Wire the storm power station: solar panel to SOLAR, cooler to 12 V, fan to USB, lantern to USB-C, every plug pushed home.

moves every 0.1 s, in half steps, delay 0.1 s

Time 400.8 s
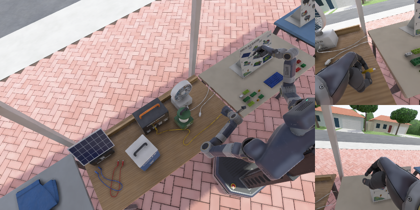C559 R654766501442580515491475596000t515535625i516558625m506543574r490540566l478539560e708800438 L608847426536589527560500420001t517465606i519444608m506455562r490457556l478458551e550819337

L482468465506502506500
L475456451507502507500
L473452445507504507500i501507496e470480457
L480460454507504507500t502491496i502508495e472478466
L485472467504502505500t502489495i502510494
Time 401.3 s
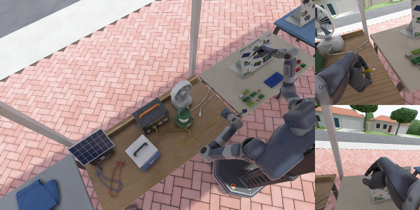C559 R654766501442580515491475596000t515535625i516558625m506543574r490540566l478539560e708800438 L604839417533589531558507419001t517465606i519444608m506455562r490457556l478458551e545817329

L492486483501502503500t502491495i502509495
Lt501493497i501506497
hold
hold
hold
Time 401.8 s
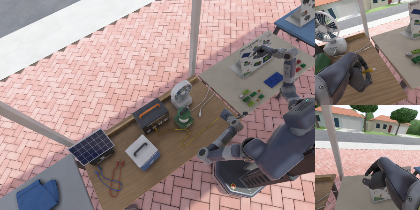C559 R654766501442580515491475596000t515535625i516558625m506543574r490540566l478539560e708800438 L602835413531590532556510418001t518465606i519444608m506455562r490457556l478458551e543815326

B501504500
B502512500
B503521500
B504529500
B506537500
